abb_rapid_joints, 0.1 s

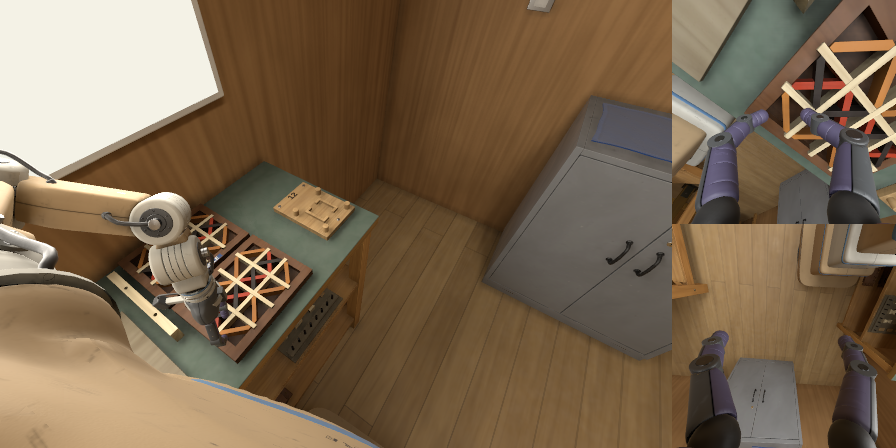R joints -15 133 18 136 -56 26 67, 264 -375 343, 0 0 -100, 0 100 0, 126, tips 0 -74 146, 0 74 147. L joints 25 73 -65 124 -64 -31 -9, 177 383 64, -2 -4 -100, 73 68 -4, 37, tips 0 28 146, 0 -26 147. Torso joints 625. Base. Head 31 49. Camera 81 41 691, 56 34 -75, 52 -85 0
T_ROB_R: MoveAbsJ [-15.1,133.1,18.1,136.1,-56.4,25.7,67.0], vmax, fine, tool0;
T_ROB_R: g_MoveTo 126.1;
T_ROB_R: Set_thumb [0.0,-74.4,146.1];
T_ROB_R: Set_index [0.0,73.6,146.7];
T_ROB_L: MoveAbsJ [25.2,73.3,-64.7,123.7,-63.8,-31.3,-8.8], vmax, fine, tool0;
T_ROB_L: g_MoveTo 37.4;
T_ROB_L: Set_thumb [0.0,27.6,145.7];
T_ROB_L: Set_index [0.0,-26.4,147.1];
Set_torso [624.5];
Set_base [0.0,0.0,0.0];
Set_head [31.4,48.8];

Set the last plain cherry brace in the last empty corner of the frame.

T_ROB_R: MoveAbsJ [-15.0,133.1,18.1,136.2,-56.4,25.7,67.0], vmax, fine, tool0;
T_ROB_L: MoveAbsJ [23.4,83.1,-64.2,131.6,-61.0,-29.2,-8.4], vmax, fine, tool0;
T_ROB_L: g_MoveTo 41.2;
T_ROB_L: Set_thumb [0.0,29.5,146.0];
T_ROB_L: Set_index [0.0,-27.9,146.9];
Set_base [0.2,0.0,0.0];
